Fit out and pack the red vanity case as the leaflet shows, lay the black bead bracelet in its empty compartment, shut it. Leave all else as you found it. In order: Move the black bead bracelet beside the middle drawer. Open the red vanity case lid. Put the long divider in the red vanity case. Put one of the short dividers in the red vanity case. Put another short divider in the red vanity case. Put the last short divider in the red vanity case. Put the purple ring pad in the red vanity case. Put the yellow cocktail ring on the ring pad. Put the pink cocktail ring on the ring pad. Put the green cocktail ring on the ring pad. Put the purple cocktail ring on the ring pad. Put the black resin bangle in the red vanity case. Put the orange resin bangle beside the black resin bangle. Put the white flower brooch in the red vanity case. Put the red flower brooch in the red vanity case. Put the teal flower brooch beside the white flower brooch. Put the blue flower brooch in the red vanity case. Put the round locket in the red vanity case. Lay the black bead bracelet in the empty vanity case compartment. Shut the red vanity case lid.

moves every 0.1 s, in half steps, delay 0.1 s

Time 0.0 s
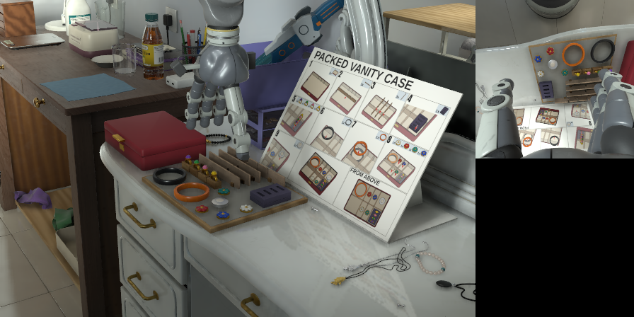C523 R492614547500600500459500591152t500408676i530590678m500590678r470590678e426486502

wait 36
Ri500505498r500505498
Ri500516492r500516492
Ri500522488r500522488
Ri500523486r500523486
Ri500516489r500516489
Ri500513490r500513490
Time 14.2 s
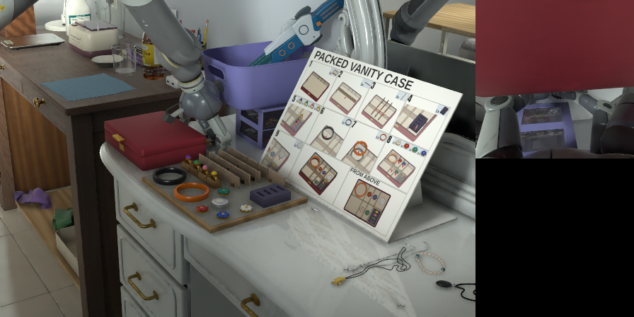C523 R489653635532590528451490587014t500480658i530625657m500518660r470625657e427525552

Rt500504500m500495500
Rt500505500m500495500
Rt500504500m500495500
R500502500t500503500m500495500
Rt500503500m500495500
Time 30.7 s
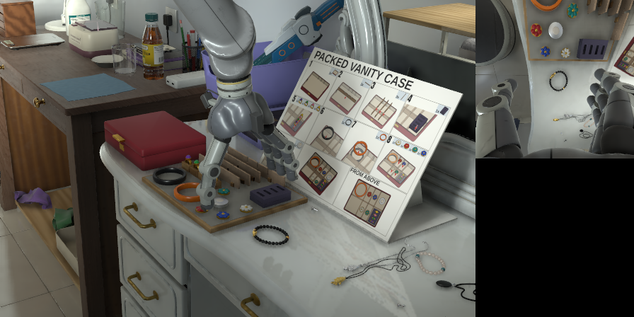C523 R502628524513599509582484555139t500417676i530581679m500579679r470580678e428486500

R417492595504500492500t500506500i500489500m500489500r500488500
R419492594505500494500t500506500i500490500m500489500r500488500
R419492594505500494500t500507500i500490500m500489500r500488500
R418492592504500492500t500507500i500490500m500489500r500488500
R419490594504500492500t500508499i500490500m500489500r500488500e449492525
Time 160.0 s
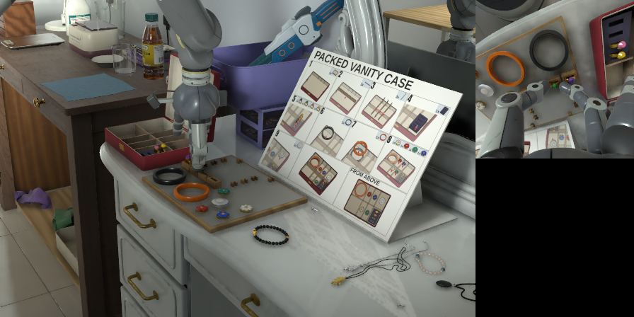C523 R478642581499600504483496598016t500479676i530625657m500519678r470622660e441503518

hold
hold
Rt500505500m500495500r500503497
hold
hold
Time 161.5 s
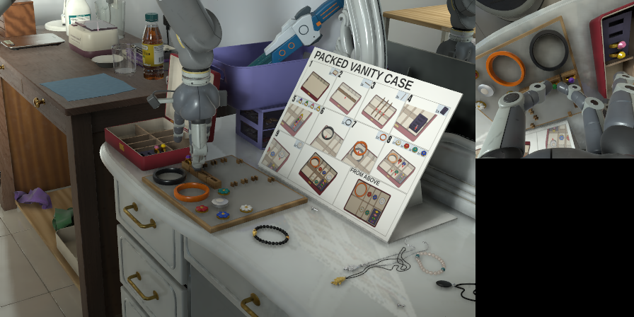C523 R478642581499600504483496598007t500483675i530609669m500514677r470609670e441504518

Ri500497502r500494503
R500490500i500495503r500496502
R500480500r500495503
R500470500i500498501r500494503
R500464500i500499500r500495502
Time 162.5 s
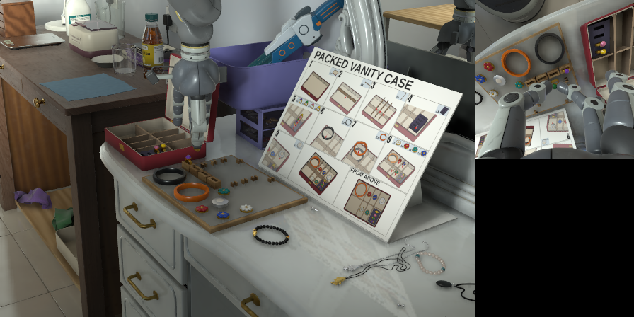C523 R478629580500600504483496599007t500483675i530600674m500514677r470596676e436497514

hold
Ri500498501
hold
hold
hold
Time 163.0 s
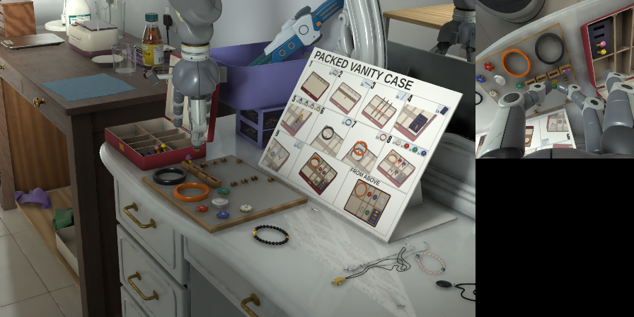C523 R478629581499600504483496599007t500483675i530597676m500514677r470595676e436497514

hold
hold
hold
hold
hold
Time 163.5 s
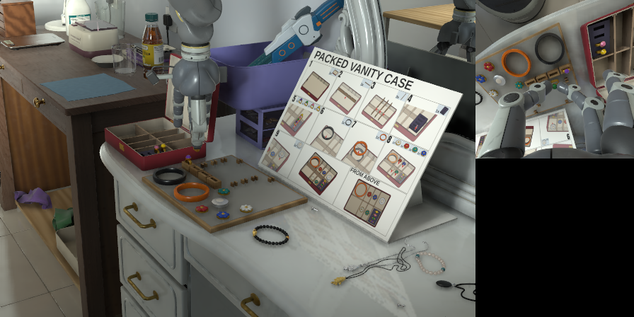C523 R478629581499600504483496598007t500483675i530597676m500514677r470595676e436497514

hold
hold
hold
hold
R478500517500502500500
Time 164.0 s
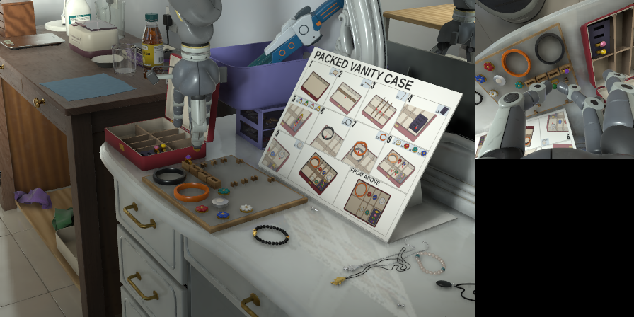C523 R478629581499600504483496598007t500483675i530597676m500514677r470595676e436497514

R454500536500504500500
R438500547500506500500
R432502549500506500500
R430502550500506500500
R431502552500506500500
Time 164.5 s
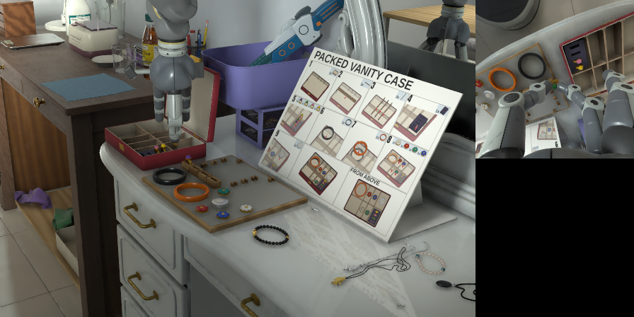C523 R464629591499600504488496599007t500483675i530597676m500514677r470595676e431496520

R438512547500504500500
R448524538500504500500
R470536523
R488538508
R498524501
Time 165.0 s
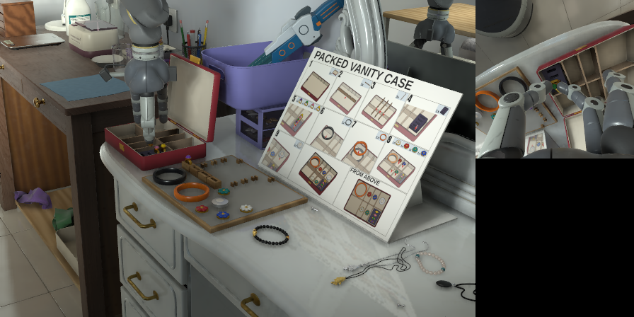C523 R450636601500600503492497600007t500483675i530597676m500514677r470595676e427500530

hold
hold
hold
hold
hold
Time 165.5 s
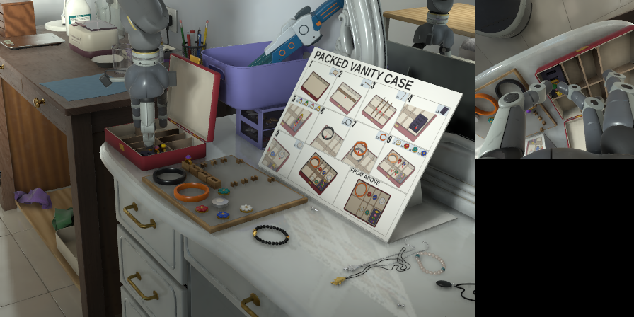C523 R450637601500600504492496600007t500483675i530597676m500514677r470595676e427501530

hold
hold
hold
hold
hold
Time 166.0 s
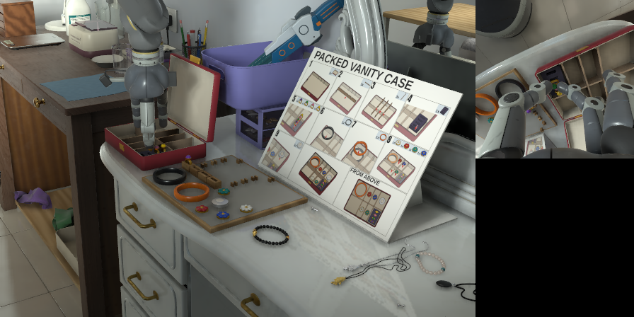C523 R450637601500600504491496600007t500483675i530597676m500514677r470595676e427500530

hold
hold
R499504498500496500500
R499506498500492500500
R499506498
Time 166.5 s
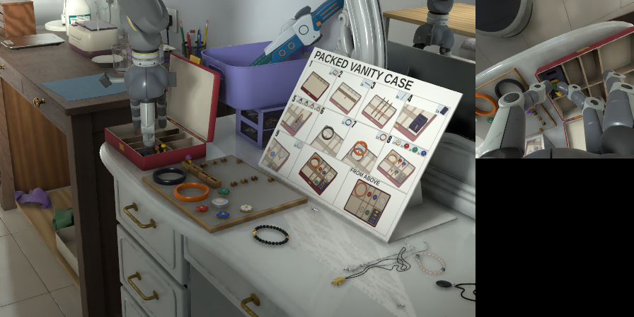C523 R450638601500600504489496599007t500483675i530597676m500514677r470595676e428501530

R500504500
R500506500
R500508500
R500508500
R500508500
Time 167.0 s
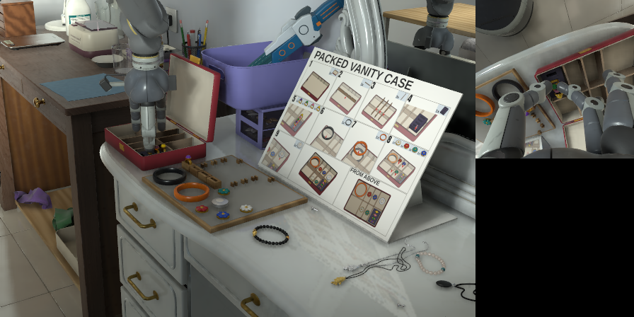C523 R450640601500600504488496599007t500483675i530597676m500514677r470595676e428502531

hold
hold
hold
hold
hold
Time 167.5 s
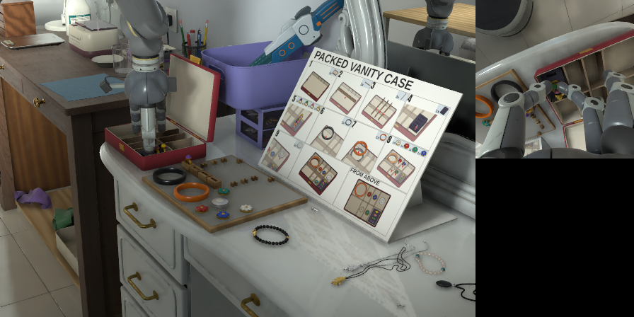C523 R450640601500600504488496599007t500483675i530597676m500514677r470595676e428502531

Rt500504499m500495499
Rt500499500m500499500
Rt500498500m500501500
Rt500497500m500502500
hold
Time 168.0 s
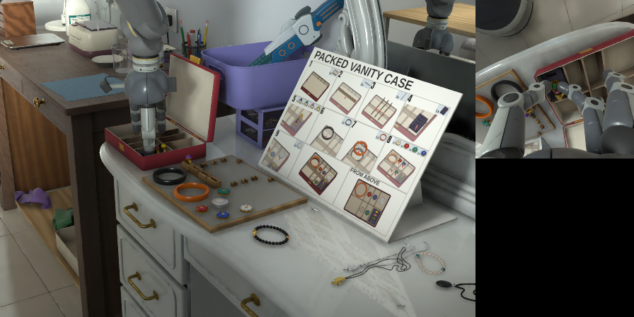C523 R450640601500600504488496599010t500482676i530597676m500515678r470595676e428502531

hold
Rt500499500i500512494m500502500r500512494
Rt500499500i500517490r500517491
Ri500519487m500502500r500517490
Rt500499500i500512491r500516489
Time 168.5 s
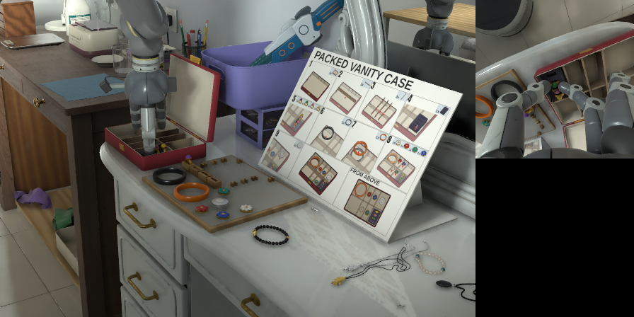C523 R450640601500600504488496599015t500480676i530610669m500518678r470610668e428502531

Rr500513490
Rr500510492
R499488498i500505496r500506495
R499468498i500505496
R513452491500498500500i500505495
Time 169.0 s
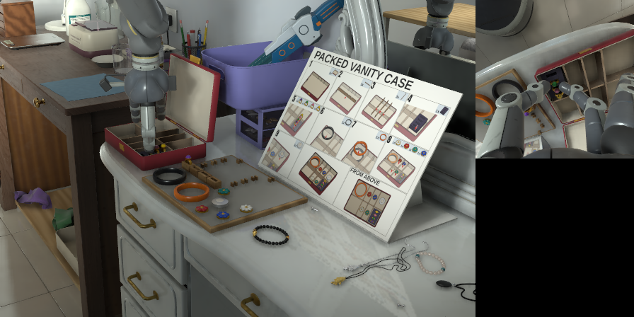C523 R450637601500600504488496599016t500479676i530621661m500519678r470624658e428500530

R539446478500494500500
R564464463500490500500i500504496
R585498451498486501500i500503497
R585518451498486501500i500503497
R569520460500490500500
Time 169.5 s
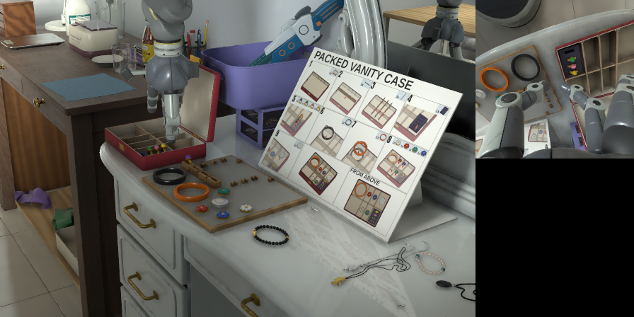C523 R468632591499600503478496597016t500479676i530620661m500519678r470624657e434499521

R541512475500494500500i500503497
R515506490i500503497
R504502499i500506494
Ri500507494
hold
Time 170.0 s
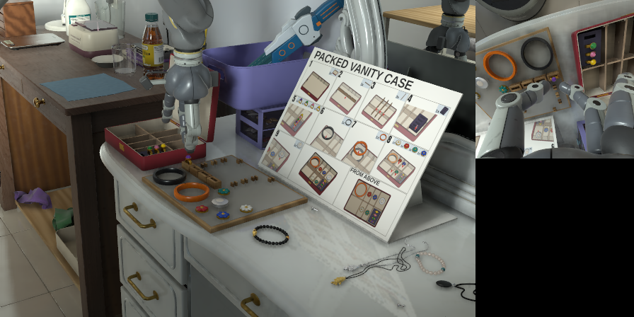C523 R473633588499600503475496597016t500479676i530618663m500519678r470624657e437501519

Ri500504497
Ri500503497
hold
hold
hold
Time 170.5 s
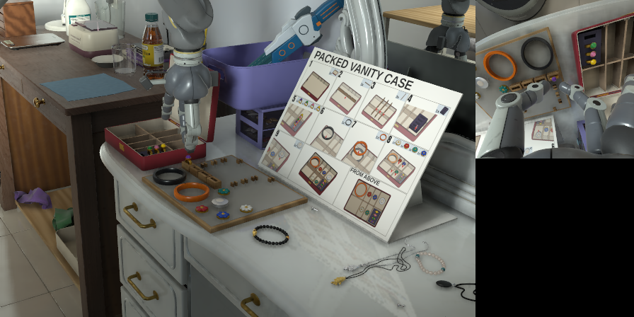C523 R473633588499600503475496597016t500479676i530624657m500519678r470624657e437501519

hold
hold
hold
hold
R500504500
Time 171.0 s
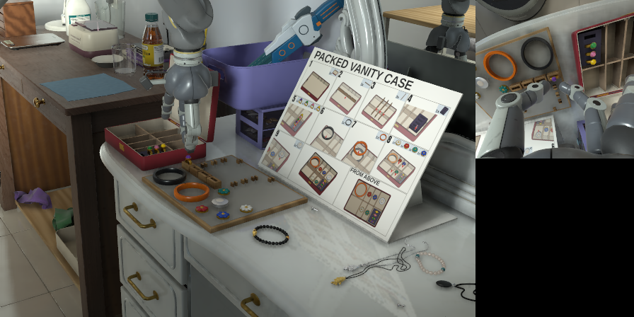C523 R473633588499600503475496597016t500479676i530625657m500519678r470624657e437501519

R500522500
R500538500
R500538500
R499526498
R499512498
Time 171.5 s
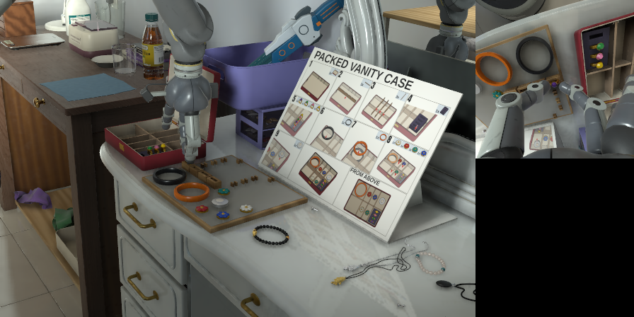C523 R473641588499600503475497597016t500479676i530625657m500519678r470624657e440505522

hold
R502500499
hold
hold
R500500500
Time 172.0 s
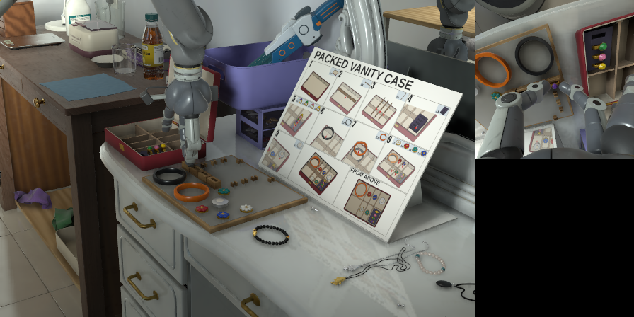C523 R473642588499600503475496597016t500479676i530625657m500519678r470624657e440505522

hold
hold
hold
hold
hold
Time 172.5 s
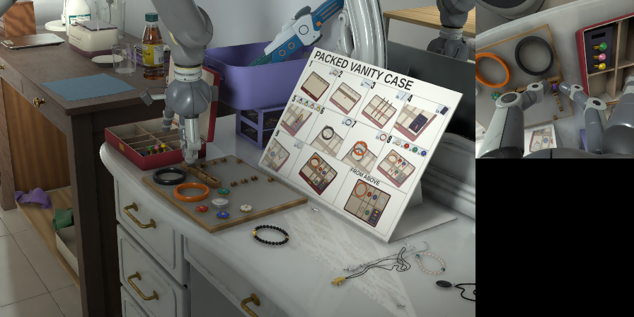C523 R473642588499600503475496597016t500479676i530625657m500519678r470624657e440505522

hold
hold
hold
hold
hold
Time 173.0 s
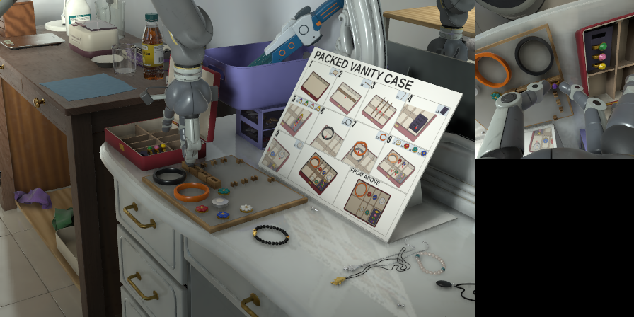C523 R473642588499600503475496597016t500479676i530625657m500519678r470624657e440505522

hold
hold
Rt500504500m500495500
hold
Rt500504500m500495500
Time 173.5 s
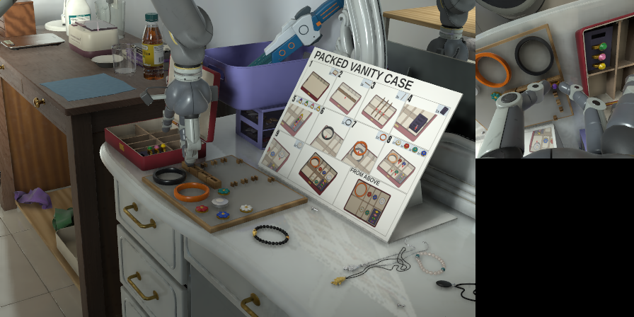C523 R473642588499600503475496597013t500480676i530625657m500517678r470624657e440505522

Rt500504500m500499500
Rt500502499i500499501m500496498
Rt500504498i500494505m500491496r500495504
Rt500506497i500493506m500487495r500493506
Ri500493506r500492506
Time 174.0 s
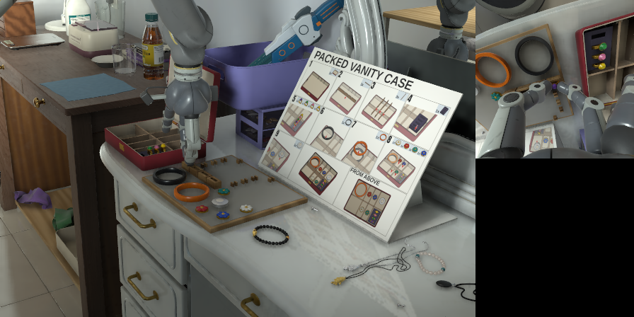C523 R473642588499600503475496597008t500483675i530622659m500514678r470622659e440505522

Rt500507498i500492506m500489496r500492506
Ri500492506m500490496r500492506
Ri500492506r500492505
Rt500507497i500492505r500492505
Ri500492505r500492505
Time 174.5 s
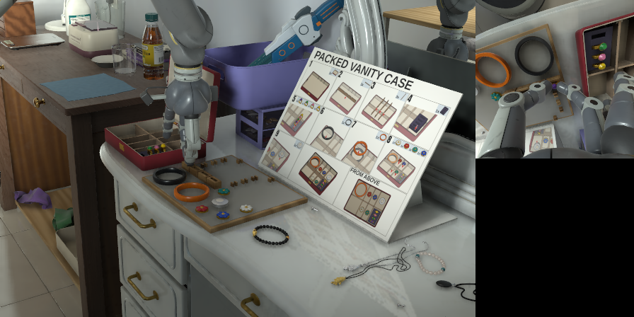C523 R473642588499600503475496597007t500483676i530611668m500513678r470609668e440505522

Ri500492505r500492505
R500492500i500492504r500492505
R500482500r500491504
R500472500
R500464500i500496502r500496502
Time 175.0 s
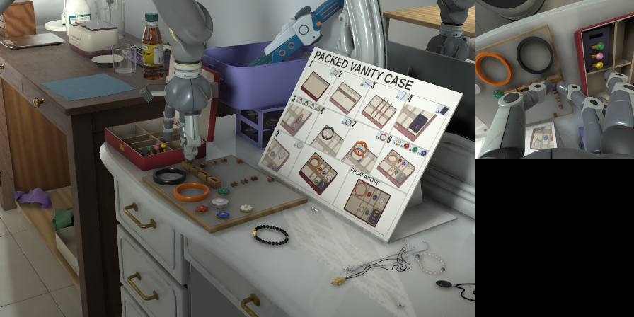C523 R473639588499600503475496597007t500483675i530599674m500513678r470597675e439504521

R500456500
R500452500
R500464500
R500486500
hold
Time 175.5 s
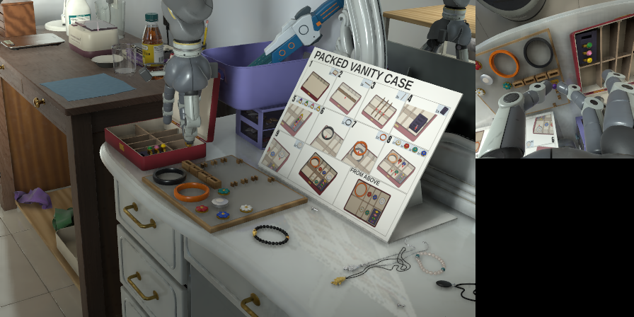C523 R473629588499600504475496597007t500483675i530595676m500513678r470595676e436498518

hold
hold
hold
hold
hold
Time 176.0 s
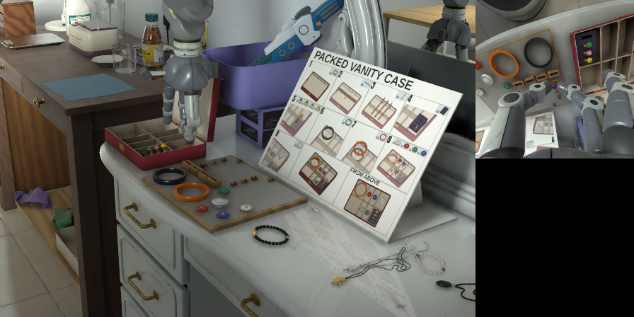C523 R473629588499600503475496597007t500483675i530595676m500513678r470595676e436499518

hold
hold
hold
hold
hold
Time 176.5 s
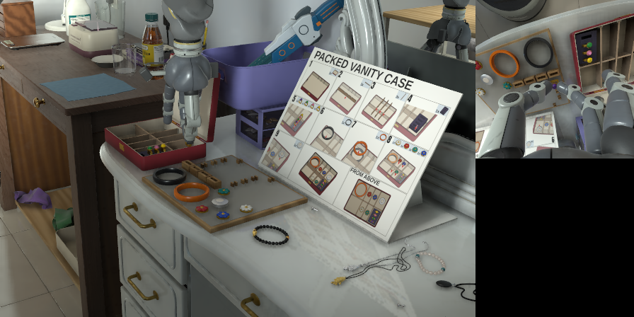C523 R473629588499600503475496597007t500483675i530595676m500513678r470595676e436499518

hold
hold
hold
R470500513500502500500
R438500526500504500500
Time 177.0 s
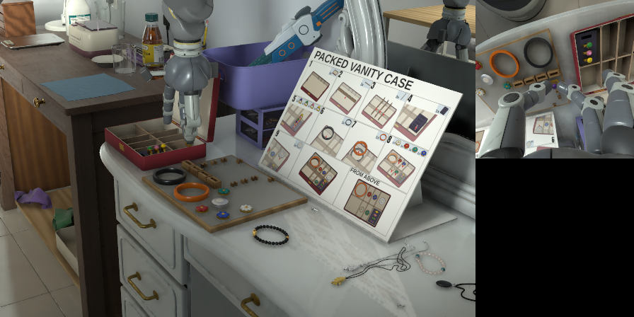C523 R471629589499600504476496597007t500483675i530595676m500513678r470595676e435498518

R419500534500506500500
R416504536500508500500
R420512535500506500500
R427520531500506500500
R452534518
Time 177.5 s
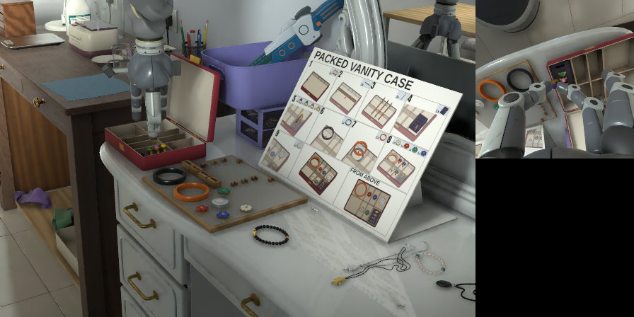C523 R451631598499600503481496598007t500483675i530595676m500513678r470595676e427496524

R481542508
R497528502
hold
hold
hold
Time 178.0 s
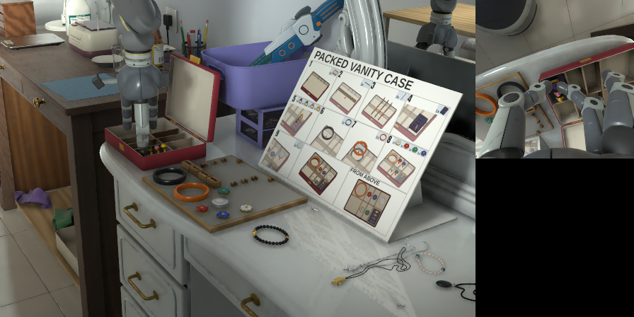C523 R446637599499600503483496598007t500483675i530595676m500513678r470595676e426499529

hold
hold
hold
hold
hold
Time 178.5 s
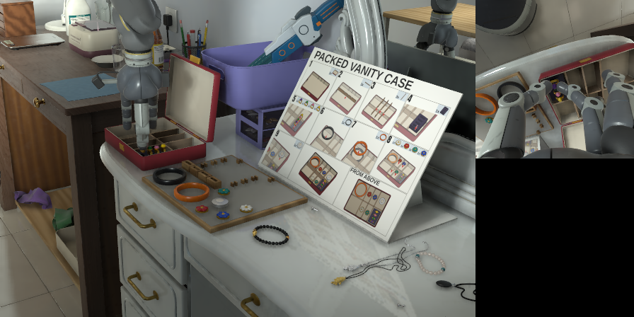C523 R446637599499600504483496598007t500483675i530595676m500513678r470595676e426499529

hold
hold
hold
R500504500500498500500
R502506499500496500500
